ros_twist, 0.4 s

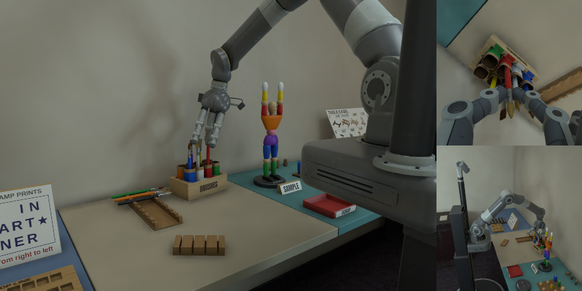R 675 117 208, 10 16 -98, -82 58 1, 6, tips 0 -16 176, 30 118 163, 0 14 179, -30 115 165. Base. Camera -312 593 403, 87 -45 -20, -46 -89 0

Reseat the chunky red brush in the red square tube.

twist: {linear: {x: 0.024, y: 0.002, z: 0.120}, angular: {x: 0.00, y: 0.13, z: 0.00}}
gripper: {position: 0.000}
thumb: {thumb_x: 0.000, thumb_y: 0.000, thumb_z: 0.000}
index: {index_x: 0.000, index_y: 0.005, index_z: -0.005}
middle: {middle_x: 0.000, middle_y: 0.000, middle_z: 0.000}
ring: {ring_x: 0.000, ring_y: 0.000, ring_z: 0.000}
cmd_vel: {linear: {x: 0.000, y: 0.000}, angular: {z: 0.000}}
